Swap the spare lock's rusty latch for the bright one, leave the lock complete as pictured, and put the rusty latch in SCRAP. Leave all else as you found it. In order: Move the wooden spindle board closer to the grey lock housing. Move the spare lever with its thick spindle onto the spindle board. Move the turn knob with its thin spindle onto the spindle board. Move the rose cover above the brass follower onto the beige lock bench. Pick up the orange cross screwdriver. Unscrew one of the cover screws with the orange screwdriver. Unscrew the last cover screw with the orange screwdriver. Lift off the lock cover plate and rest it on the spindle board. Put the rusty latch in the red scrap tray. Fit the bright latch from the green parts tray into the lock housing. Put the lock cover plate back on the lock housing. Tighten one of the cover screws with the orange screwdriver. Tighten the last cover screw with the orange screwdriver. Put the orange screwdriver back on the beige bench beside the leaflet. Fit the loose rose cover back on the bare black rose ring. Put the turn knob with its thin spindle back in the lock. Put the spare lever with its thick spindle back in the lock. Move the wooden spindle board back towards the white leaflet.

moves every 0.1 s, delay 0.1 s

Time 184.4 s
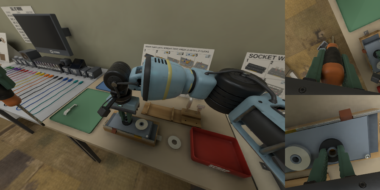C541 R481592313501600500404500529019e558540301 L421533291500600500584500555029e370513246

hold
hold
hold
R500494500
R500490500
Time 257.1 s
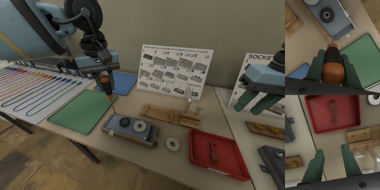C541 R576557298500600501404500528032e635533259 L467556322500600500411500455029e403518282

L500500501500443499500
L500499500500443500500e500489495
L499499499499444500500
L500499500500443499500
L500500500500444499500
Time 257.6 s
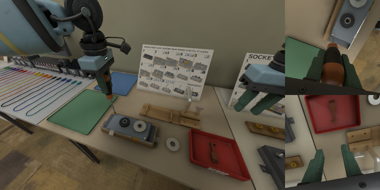C541 R576557298500600501404500528032e635533259 L467556322500600500496500400029e403513280

L500500500500446500500
L500500500500447500500
L500499500500445500500
L500499500500444500500
L500500500500443499500e502487494
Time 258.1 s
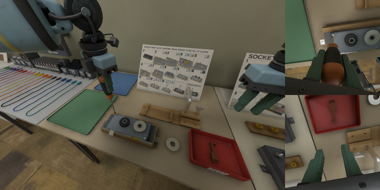C541 R576557298500600501404500528032e635533259 L467556322500600500584500446029e404510278

L500500499500443499500
L500499499499443500500
L500500500499444500500
L500499500500443500500e505486493
L500500500500443500500
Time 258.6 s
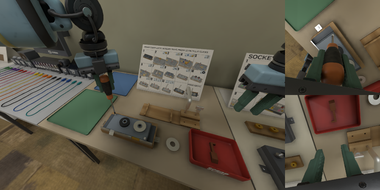C541 R576557298500600501404500528032e635533259 L467556321500600500588500547029e405504275

L501499500500443499500
L501500500500443499500e507485492
L500500500500443500500
L500500500500454500500
L500502500500477500500
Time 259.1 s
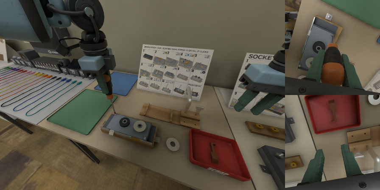C541 R576557298500600500404500528032e635533259 L467556321500600500500500600029e409496271

L500505500500494500500e497505503
L500506500e495509505
L500504500500511500500e492515508
L499503500500534500500e488526513
L499503500500552500500
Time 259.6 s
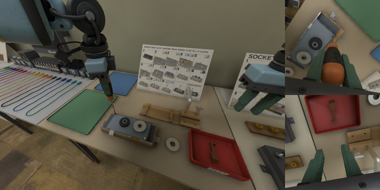C541 R576557298500600501404500528032e635533259 L467557321500600500486500599029e407498273

L498503501499558500500
L499503500500559500500
L499503500500559501500
L499503500500559501500
L499503501500559501500
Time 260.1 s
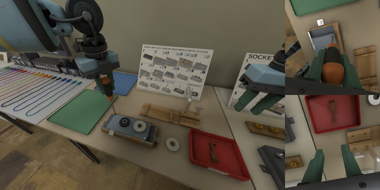C541 R576557298500600501404500528032e635533259 L467557321500600500578500563029e404508277

L499503501500559500500e498510504
L499503501500557500500
L499503500500555501500e499505502
L500503500500557501500
L500503500500559501500
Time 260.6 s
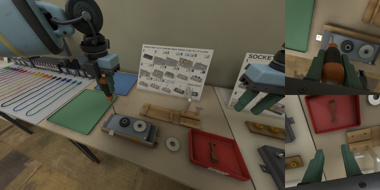C541 R576557298500600501404500528032e635533259 L467557321500600500593500462029e403513279

L499503501500559500500e499510504
L499503501500560500500
L500503500500559500500
L500503500500552501500
L500503500500531500500
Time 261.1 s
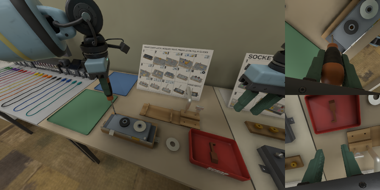C541 R576557298500600501404500528032e635533259 L467557322500600500509500400029e403518282

hold
hold
L500503500500520500500
L500503500500539501500e501504502
L500503500500546501500
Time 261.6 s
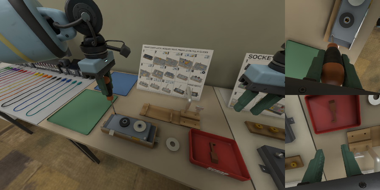C541 R576557298500600501404500528032e635533259 L467557322500600500472500404029e403520282

L500503500500544500500
L500503500499528500500
L500503500499511500500
hold
hold
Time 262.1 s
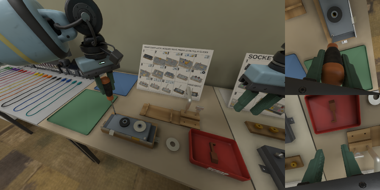C541 R576557298500600501404500528032e635533259 L467557322500600500425500434029e403522283

L500501500500500500500
L500499500499499500500
L500495500499499500500e502491498
L500490500e502486496
L500487499e502487496
L500490499e502490497
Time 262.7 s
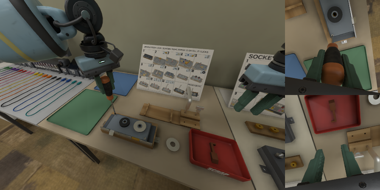C541 R576557298500600500404500528032e636533259 L467556322501600499426500433029e403519282

L500494500
L501495500500498500500
L503496498500489500500
L505496496500478500500
L506497495500465500500
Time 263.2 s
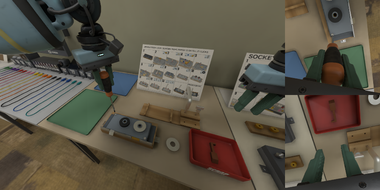C541 R576557298500600501404500528032e635533259 L467552321500600499428500430029e404516281

L507498495500455500500e503488496
L511497493500451500500
L514496489500450500500
L515495488500452500500
L515495488500453499500
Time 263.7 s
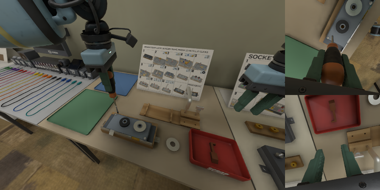C541 R576557298500600501404500528032e635533259 L472550317500600500504500400029e407510280

L517496488500452499500
L518497487500451500500
L519499486499450500500
L518499486499450499500
L518500486500450499500e512482492
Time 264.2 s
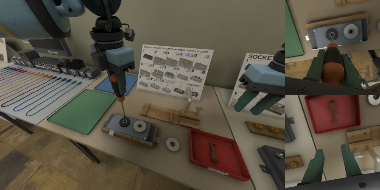C541 R576557298500600500404500528032e635533259 L481549310500600500582500442029e412503278

L518501486500449500500e514479490
L518502486500449500500e516481491
L518503487500450499500e516482490
L517504487499450499500
L515503488499450499500
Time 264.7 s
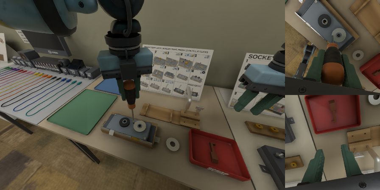C541 R576557298500600500404500528032e635533259 L491550303500600500595500532029e420493273

L512503491500450500500e510494497
L508502494500451500500e504506507
L506502496499459500500e501510510
L506502496499469499500e501510509
L505501496500481500500e501507506
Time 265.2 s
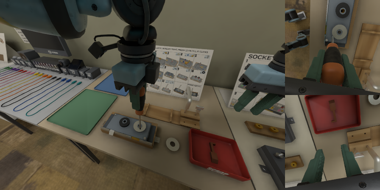C541 R576557298500600501404500528032e635533259 L497552299500600500535500594029e425492273

L502500498500492500500
hold
hold
L501501497
L503503494e500504503
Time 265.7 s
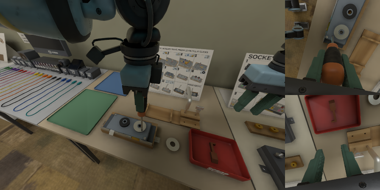C541 R576557298500600501404500528032e636533259 L498552298500600500518500598029e425493275

L504504491e501507506
L505504491e501507505
L505503492e502504503
L504503493
L502503496
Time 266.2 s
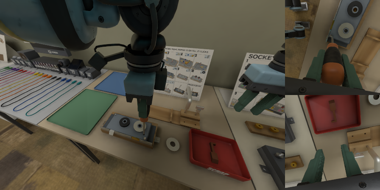C541 R576557298500600500404500528032e635533259 L500554294500600500518500598029e425496277

L501504498
L500505500
L500505500
L500504500
L500504500500503500500
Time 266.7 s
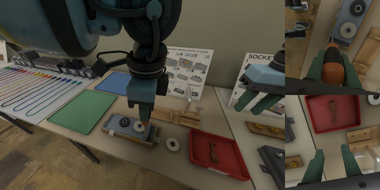C541 R576557298500600501404500528032e635533259 L501556292500600500518500598029e426496277

L499503500500523500500
L499502500500544501500
L499502501500554501500
L499502501500556501500
L499502500500556501500
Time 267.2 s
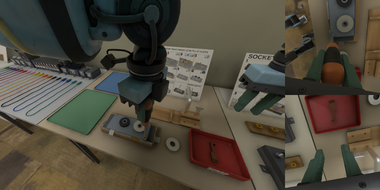C541 R576557298500600501404500528032e635533259 L501557292500600500566500575029e425502281

L499503500501556501500
L499503500500555500500e500515508
L499503501500554501500e500510505
L500503501500554501500
L500503501500556501500e501513506
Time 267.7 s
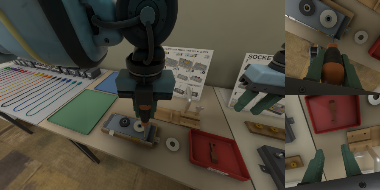C541 R576557298500600501404500528032e635533259 L501557293500600500598500482029e424510285

L500503501500556500500
L500503500501556500500
L500503500501556500500
L500503500500557500500
L500503501500556500500
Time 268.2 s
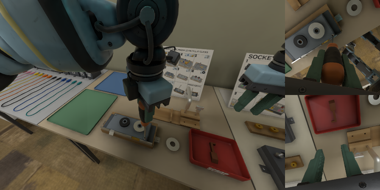C541 R576557298500600501404500528032e635533259 L501557293500600500535500406029e426517288

L500503500500556500500
L500503500500557500500e501513504
L500503500500557500500
L500503500500556501500
L500503500500556501500e502511503
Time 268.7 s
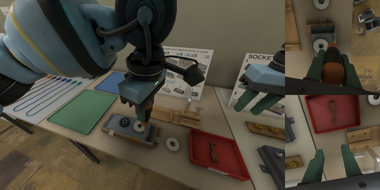C541 R576557298500600501404500528032e635533259 L501557293500600500436501423029e427524291

L500503500500555500500e502507502
L500503500500553500500e498497499
L500503500499536501500e498493498
L500503500499515501500
hold
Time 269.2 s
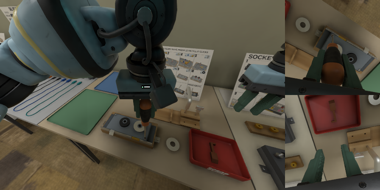C541 R576557298500600500404500528032e636533259 L501557293500600501400500500029e427525291

hold
L500498500e500493498
L500495500499497500500e498490497
L499494500500477500500e497488496
L499497500500455500500e496486495
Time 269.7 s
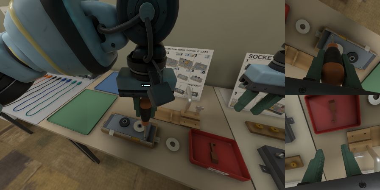C541 R576557298500600500404500528032e635533259 L501556293500600500400500504029e427522290

L500499500500445500500
L500499500499443499500
L500499501500443499500e496486494
L499500500500443500500
L499500499500443500500e497482492
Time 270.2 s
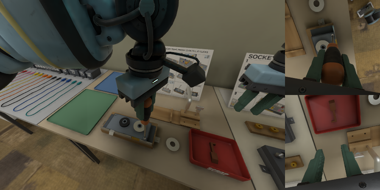C541 R576557298500600501404500528032e635533259 L501555293500600500440500420029e425515287

L500500499499444499500
L500499500500443499500
L500500500500443500500e500482490
L500499500500443500500
L500499499499444500500
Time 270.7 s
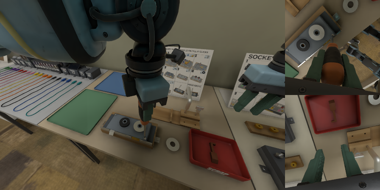C541 R576557298500600500404500528032e636533259 L501555293500600500541500409029e425506283

L500499499499443499500e501481489
L501500500500443499500
L501499500500444500500
L500500500499444500500
L500500500500443500500e506480484
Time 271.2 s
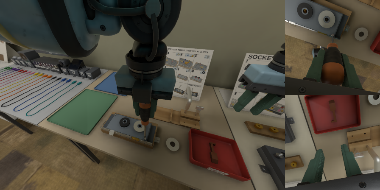C541 R576557298500600501404500528032e636533259 L501555293500600500600500492029e426496277

L500500500500443500500
L501499500500443500500
L501499500500444499500
L500499500500443499500e504491493
L500500500499447500500e500499500
